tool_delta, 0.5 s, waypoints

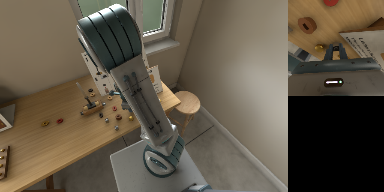R -81 640 391, 10 99 -1, 13 0 99, 18. Camera 668, 0 79 61, 100 0 0

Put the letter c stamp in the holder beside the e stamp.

R478510437502503542482
